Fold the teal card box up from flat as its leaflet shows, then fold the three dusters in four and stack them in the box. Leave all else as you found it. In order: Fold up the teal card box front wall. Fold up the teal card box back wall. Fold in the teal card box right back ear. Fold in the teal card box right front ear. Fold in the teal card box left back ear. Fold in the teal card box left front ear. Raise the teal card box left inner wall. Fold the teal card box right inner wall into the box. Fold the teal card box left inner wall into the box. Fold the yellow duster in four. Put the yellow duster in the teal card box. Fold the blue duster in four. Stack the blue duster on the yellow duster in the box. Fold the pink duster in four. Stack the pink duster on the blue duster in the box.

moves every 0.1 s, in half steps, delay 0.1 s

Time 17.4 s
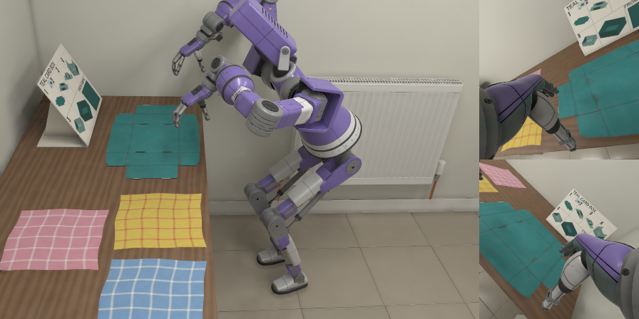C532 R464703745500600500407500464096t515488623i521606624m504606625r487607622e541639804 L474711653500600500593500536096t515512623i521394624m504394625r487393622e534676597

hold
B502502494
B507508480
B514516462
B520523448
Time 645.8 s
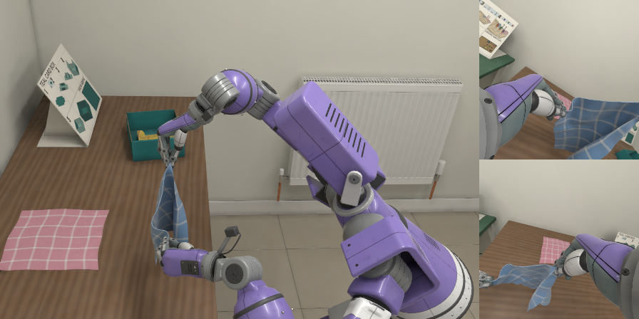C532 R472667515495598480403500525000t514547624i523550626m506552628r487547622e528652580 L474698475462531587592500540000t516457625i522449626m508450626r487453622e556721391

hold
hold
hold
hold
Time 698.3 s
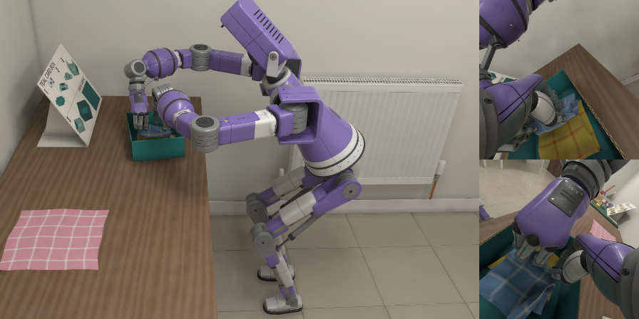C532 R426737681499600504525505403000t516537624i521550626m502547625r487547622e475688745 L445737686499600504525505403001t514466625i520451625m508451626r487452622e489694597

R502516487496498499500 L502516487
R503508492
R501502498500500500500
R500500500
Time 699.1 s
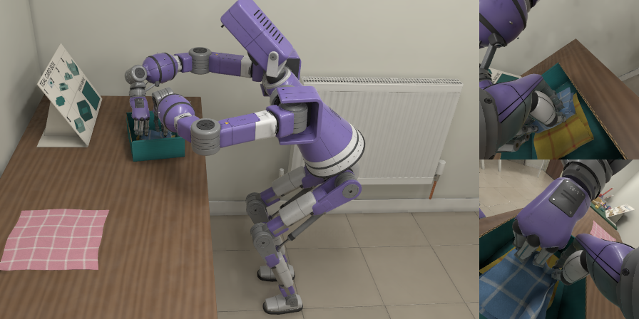C532 R426741678499600502525502403000t516537624i521550626m502547625r487547622e475691744 L446741683500600502525502403001t514466625i520451625m508451626r487452622e490695596

R501504496 L501504496
R502508494498500499500e497498498 L503508492497500500500
R503512490 L503512490e503498490
R502514487497500500500 L502516487e503502492
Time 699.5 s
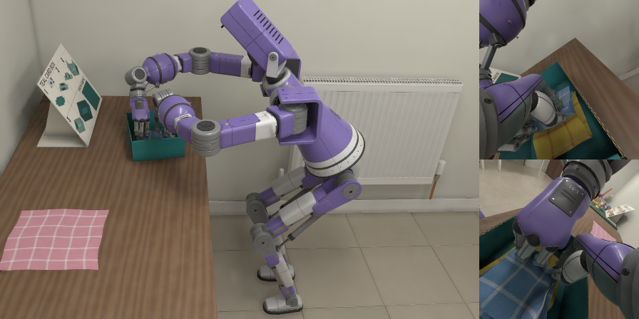C532 R427742677500600501525501403000t516537624i521550626m502547625r487547622e475691744 L447742681500600501525501403001t514466625i520451625m508451626r487452622e490695595

R502514487497498500500 L504512485498500499500e507500488
R504516488 L506516485498500499500e506506489
R502518487498500499500 L504516485
R502514487 L503514490
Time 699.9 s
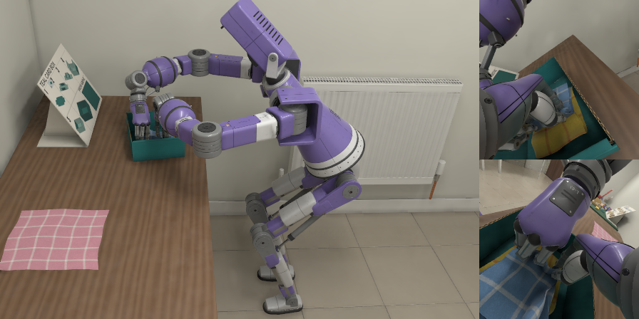C532 R428745674500600500526500403000t516537624i521550626m502547625r487547622e475692743 L447745678500600500525500403001t514466625i520451625m508451626r487452622e491696593

R503512490 L502512491
R502508494 L502508494
hold
hold
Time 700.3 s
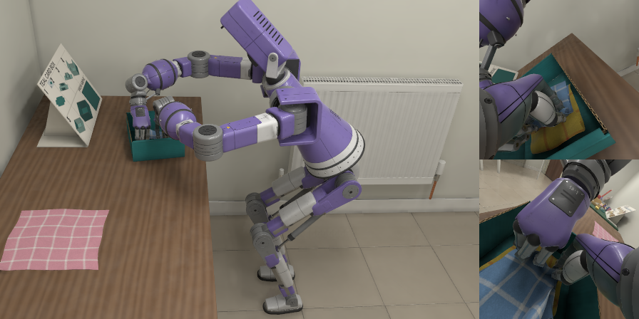C532 R428747672500600500525500403000t516537624i521550626m502547625r487547622e474694742 L448747677500600500525500403001t514467625i520451625m508451626r487452622e492697591

hold
Rt503530486i498481491m502494496r500502500 Lt505468486i499515493m497510494r500499500
Rt501516493i499496498m502502498r500507500 Lt503481493i500503498m497500498r500493500
Rt499499499i500507500m501511501r500513500 Lt502497498i500489501m497490499r500490500
Rt499493500i500511500m500511500 Lt502504500i500489500m499490499r500488500
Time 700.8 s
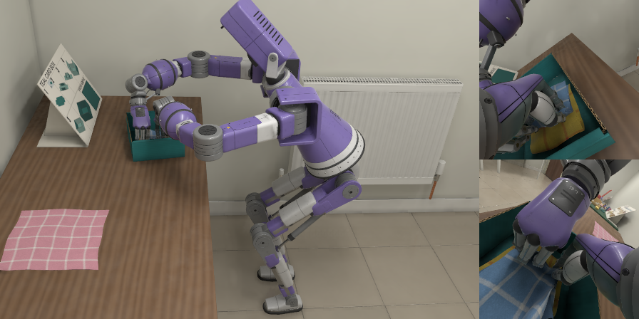C532 R428747672500600500525500403000t516539624i521553626m503551625r487551622e474694742 L448747677500600500525500403002t513465624i521448625m505449626r487448622e492697591

Rt498490501i500512499m501513500r501508499 Li500489500m499488500r501490500
Rt499492501i500508499m501509500r500506500 Lt501506501m500493500
Rt500497501i500502500m501504501r500504500 Lt500502500i500498500m500497500
Rm500499500
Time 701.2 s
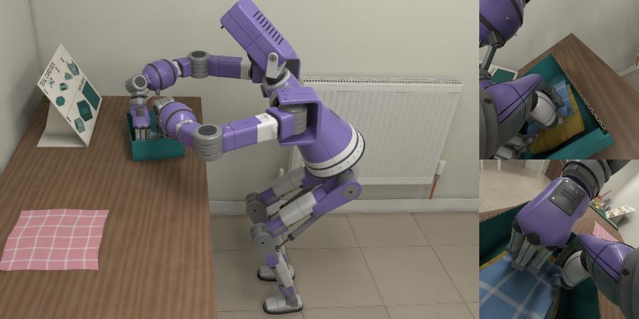C532 R428748672500600500526500403020t515529625i521565625m504565625r487563621e474694742 L448747677500600500525500403019t515470625i521436625m504436625r488436622e492697591

Rt500501500
Ri500499500
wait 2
R502498494 L501498496
R502496487502500501500 L503496490
R506494479 L503492482
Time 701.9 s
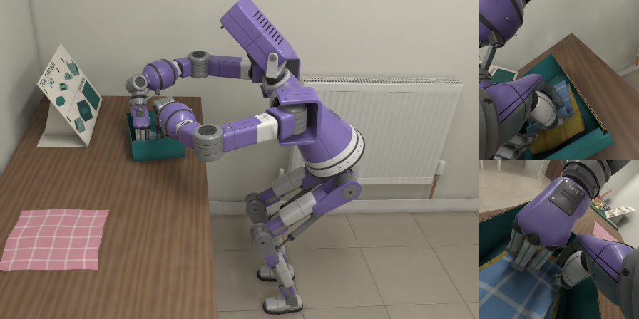C532 R428747672500600500525499403018t515530625i521563626m504563625r487564621e474694741 L448747677500600500525500403018t515470624i521437625m504436625r488436622e492697591

R505490476 L506488479
R506484479 L504484478
R505480484 L503480482
R504476488 L504474485
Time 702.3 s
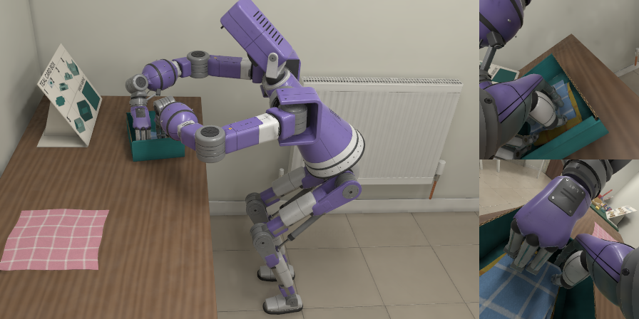C532 R429745668500600500526500403018t515530625i521563626m504563625r487564621e474693739 L449745673500600500525500403018t515470624i521437625m504436625r488436622e494696588

R500472493 L504472491
R501470496 L502472494
R500472500 L502472497
R500472500e500478497 L502470497
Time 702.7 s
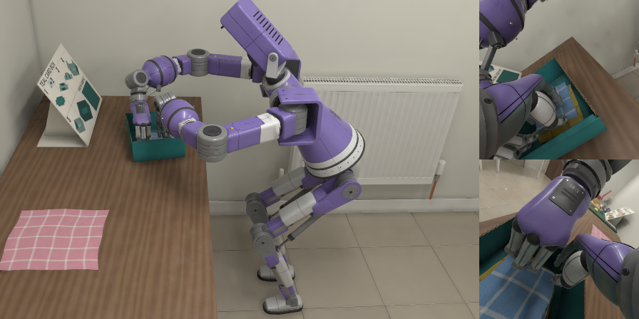C532 R430739666500600500526500403018t515530625i521563626m504563625r487564621e474690738 L449739670500600500525500403018t515470624i521437625m504437625r488436622e495693585

R499470502 L502472497
R499470502 L502472497
R499472502 L504474498
R499470502 L503470500
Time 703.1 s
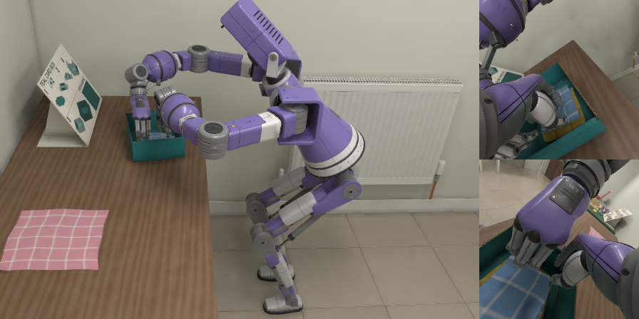C532 R430733666500600500526500403018t515530625i521563626m504563625r487564621e474686738 L450733670500600500525500403018t515470624i521437625m504436625r488436622e495691585

R499470502 L503470500e501480498
R499470504 L503470500
R499472504 L504472498
R498476503 L503476500
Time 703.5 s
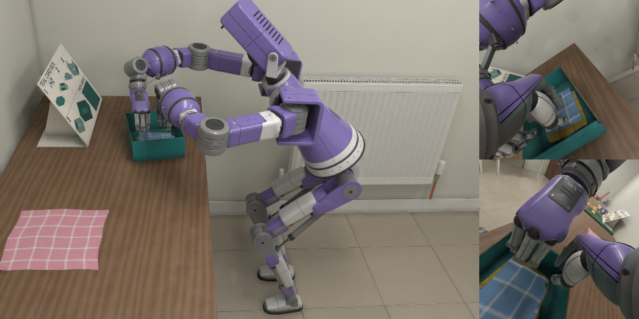C532 R429727667500600500526500403018t515530625i521563626m504563625r487564621e474684738 L451727669500600500525500403018t515470624i521437625m504437625r488436622e495688585

R498482503 L503484500
hold
L500498500
R500500500
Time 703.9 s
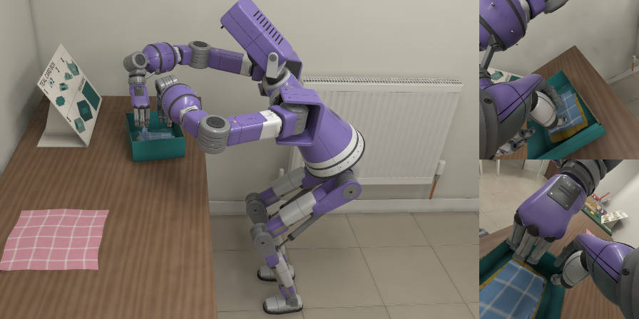C532 R429723667500600500525500403018t515530625i521563626m504563625r487564621e474682738 L451724669500600500525500403018t515470624i521437625m504436625r488436622e496686585

hold
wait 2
R500498507500508500500t500502500i500498500m500499501r500497500 L500498490500496500500t500498500i500502500m500501500r500504500
R500496517500514500500t501508498i500495499m500499500 L501494478500490500500t501491498i500504499m500502500
R498492529500522500500t500502500i500497500r500498500e512486544 L501492466500482500500t500498500i500502500r500502500
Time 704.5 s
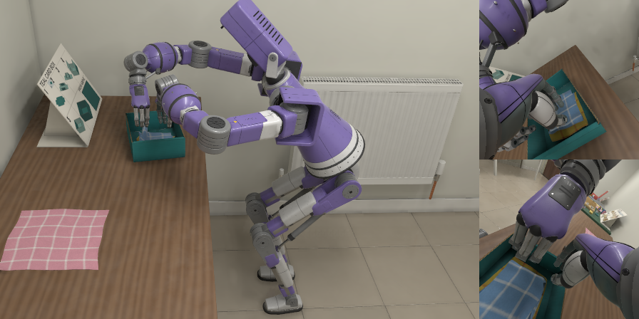C532 R429723668500600500522500402016t515532624i521562626m504563625r487562622e474682738 L451723668500600500527500404016t515469624i521438625m504437625r488438622e496686584

R498492533500528500500t500505499i500497499m500498499r500499500 L500492457500478500500t500496499i500502500r500501500
R498490536500532500500t501512496i500493498m500496499r500499500 L499492454500476500500t501487496i500507498m500504499
R497490538498532499500t500501500i500499500m500500501 L498490453500476500500t499500500i500501500m500501500e530490467
R496492535498532499500t500504499i500497500m500499500 L495490456500476500500t500494498i500504499m500503499e530484470
